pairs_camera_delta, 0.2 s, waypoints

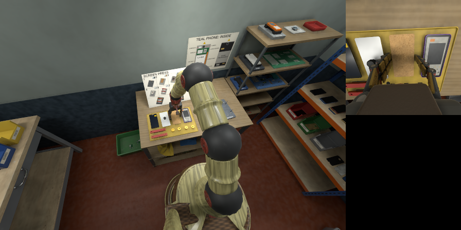R 22 9 1101, 1 53 85, 98 -19 11, 77. Base. Camera 966, 0 -53 -84

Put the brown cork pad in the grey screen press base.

position x=-1 y=+0 z=+0 rotation rx=+0.0 ry=-0.1 rz=+0.0 grip=-13 | base forward=+0 left=+0 turn_left=+0.1
